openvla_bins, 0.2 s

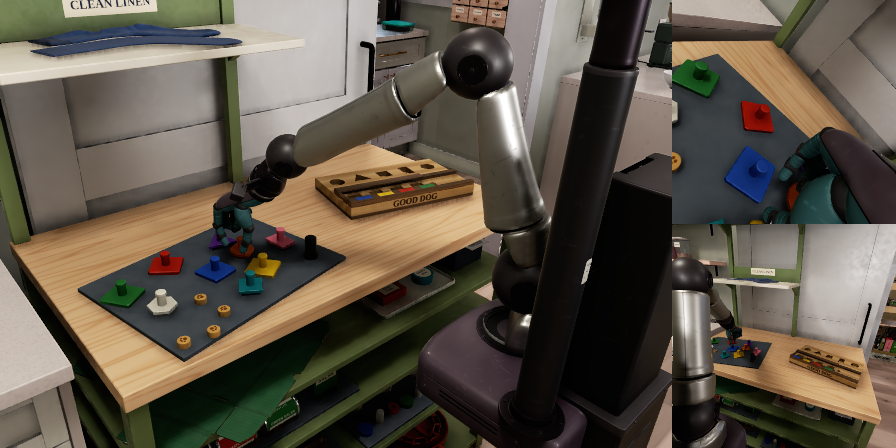R -199 38 1126, -6 88 48, -85 -29 43, 17, tips 15 24 124, 15 70 126, 6 43 74, -10 40 66, -22 39 60. Base. Camera 625, 2 -89 -45

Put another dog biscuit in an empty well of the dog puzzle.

112 145 99 128 129 128 45 128 128 128 128 128 128 128 128 128 128 128 128 128 128 128 128 128 128
